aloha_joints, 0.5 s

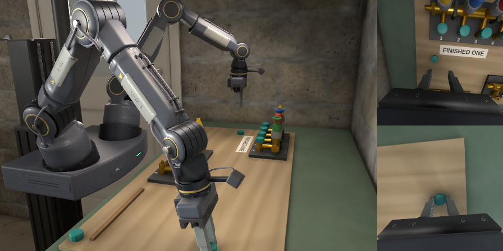R joints 1 44 -27 87 6 34 -25, 554 -356 29, 20 0 -98, 1 -100 0, 28. L joints 1 27 -31 86 -4 60 -26, 461 429 144, 0 0 -100, 1 -100 0, 40. Torso joints 511. Base. Camera 715 -909 447, -32 91 -27, 94 33 -3
[0.020, 0.480, -0.548, 1.499, -0.073, 1.054, -0.454, 0.37, 0.009, 0.773, -0.466, 1.517, 0.111, 0.596, -0.434, 0.26, 0.511, 0.000, 0.000, 0.000]

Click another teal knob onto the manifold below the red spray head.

[0.021, 0.481, -0.548, 1.501, -0.072, 1.051, -0.454, 0.37, -0.269, 0.619, -0.601, 1.728, 0.080, 0.600, -0.301, 0.01, 0.512, 0.000, 0.000, 0.000]
